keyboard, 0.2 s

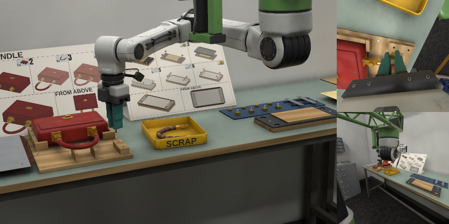R -177 488 1547, -1 100 0, 68 0 -74, 14. Base. Camera 563, -1 28 96, 100 4 0

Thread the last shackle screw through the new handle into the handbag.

> a21 r12 q19 x14
